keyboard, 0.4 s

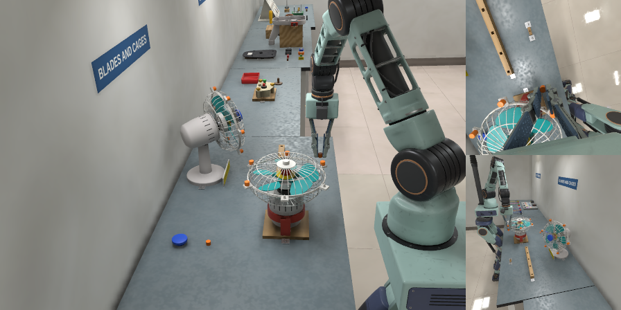R 235 659 1271, 0 100 1, 99 0 -17, 14. Base. Camera 863, -3 46 89, 100 6 0

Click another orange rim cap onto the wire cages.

> d8 r51 s91 q34 x14
